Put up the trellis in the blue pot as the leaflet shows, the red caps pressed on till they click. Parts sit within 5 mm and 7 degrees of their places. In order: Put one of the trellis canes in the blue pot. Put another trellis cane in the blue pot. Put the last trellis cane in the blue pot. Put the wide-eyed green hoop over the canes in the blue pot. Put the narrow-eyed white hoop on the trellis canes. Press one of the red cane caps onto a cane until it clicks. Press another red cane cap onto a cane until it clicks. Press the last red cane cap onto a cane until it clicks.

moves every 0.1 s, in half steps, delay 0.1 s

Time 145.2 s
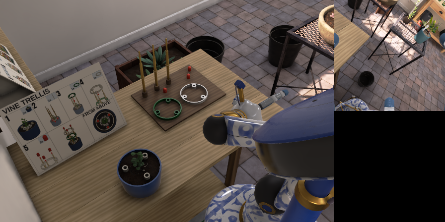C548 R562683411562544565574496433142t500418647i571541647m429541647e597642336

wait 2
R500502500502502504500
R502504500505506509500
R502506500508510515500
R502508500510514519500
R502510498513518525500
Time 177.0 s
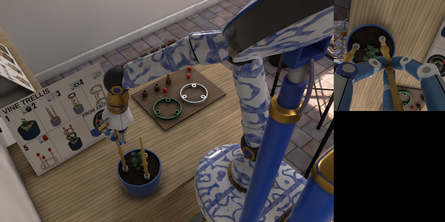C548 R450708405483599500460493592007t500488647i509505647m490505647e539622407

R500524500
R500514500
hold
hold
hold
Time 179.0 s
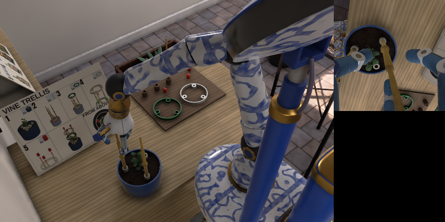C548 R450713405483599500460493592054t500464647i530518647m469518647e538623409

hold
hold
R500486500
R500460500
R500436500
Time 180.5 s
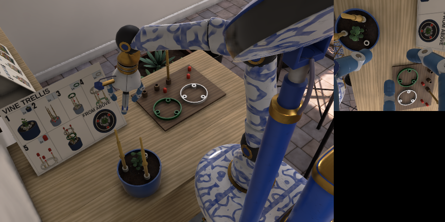C548 R457689430479598505497495600055t500464647i531518647m469518647e548620402

R529508597499542506500
R529508597499542506500
R529508597499542506500
R529508597499542506500e502506534
R529508597499544506500
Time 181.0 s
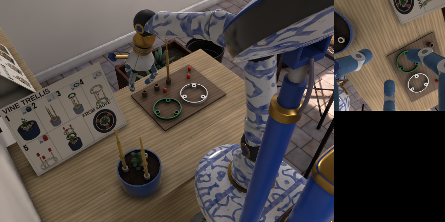C548 R465691458476596511537498593055t500464647i531518647m469518647e549620407

R529508599499544506500
R527508598499542506500
R527508598499542506500
R527508596499542506500
R527508596501542506500
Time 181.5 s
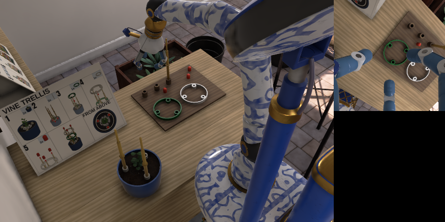C548 R473693485477596518571504570055t500464647i531518647m469518647e548623419

R527508598501542506500
R527508598499542506500
R525508598499542506500
R525508598501542506500
R525508598501542506500
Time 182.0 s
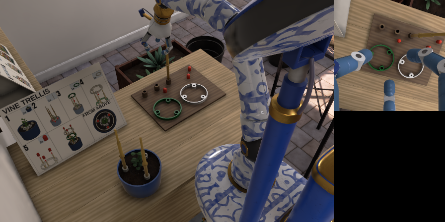C548 R481696513480595524593510536055t500464647i531518647m469518647e544631433

R525508596499542506500
R525508594499540506500
R521512576501532506500
R513520549502522504500
R507520523502512502500
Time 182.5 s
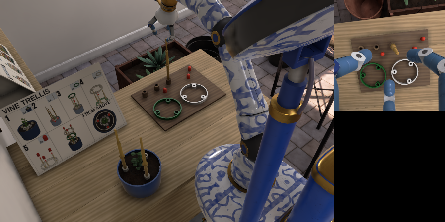C548 R488699538485595529599516500055t500464647i531518647m469518647e538644449

R501510508
hold
hold
hold
hold
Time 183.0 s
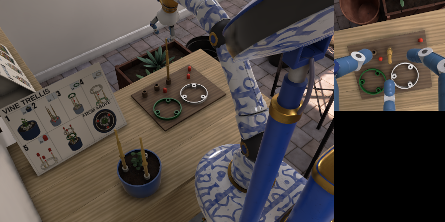C548 R489701541485594530598517495055t500464647i531518647m469518647e537646451

R500522500496500498500t500506500i495497500m505497500e503512512
R500546502494498497500t500511500i490494500m510494500
R500560504492498497500t500512500i489494500m511494500
R498564502492500497500t500503499i496498499m505497499
R500564500491500495500t500514495i483490492m518490492
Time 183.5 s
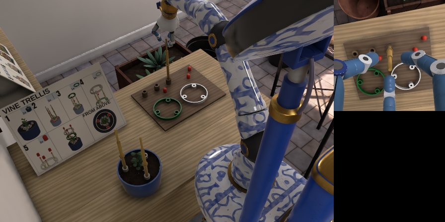C548 R489712542487596525599515495034t500475647i522513647m478513647e537650454

R500564500491500495500t500503500i497498500m503498500
R500554500494500497500t500510496i487493494m513493494
R500540500496500498500t500496502i505503503m495503503
R500522500t500497502
Ri507504504
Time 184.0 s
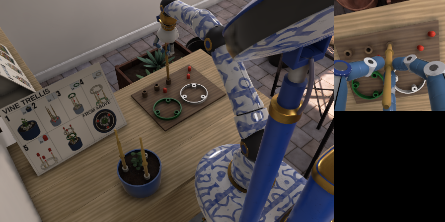C548 R489726542490598519599511494017t500482645i514508644m487508644e535656458

hold
hold
Rt500509500i491495500m509495500
hold
Ri492495500m508495500
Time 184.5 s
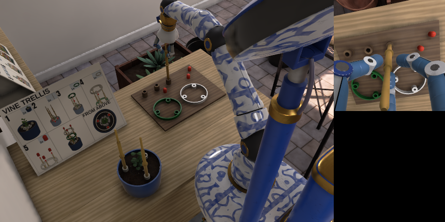C548 R489726542490598519599511494017t500484647i515509647m486508647e535657459

hold
Rt500502500i495497499m504497500
Rt500504499i493496498m506496499
Rt500506499i491495497m508496498
Rt500507498i489494496m509496496
Rt500508496i488494493m509496494
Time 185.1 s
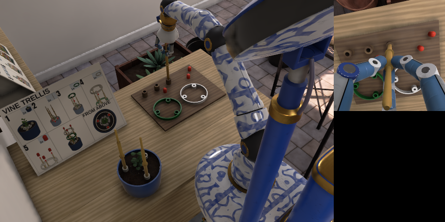C548 R489726542490598519599511494008t500487648i510505648m490505648e535657459

Rt500509495i487494492m508497494
hold
hold
R502474500
R502450500
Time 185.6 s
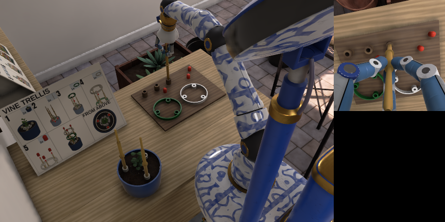C548 R489726542490598519599511494007t500488647i509506648m489506647e535657459

R502444500
R500454500
R500474500
hold
hold
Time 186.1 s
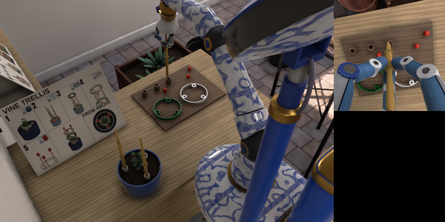C548 R489715542490598519599511494007t500488647i509507648m489506647e534656458

hold
R497492474498496498500
R492484443498490498500
R489478417500484500500
R489476405500482500500
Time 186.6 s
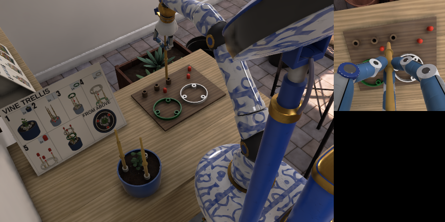C548 R488713533490598518599510499007t500488647i509507647m489506647e536650454

R489474399498480498500e527434437
R486472397498480498500
R487472399498480498500
R486474397496480498500
R486472397496480498500
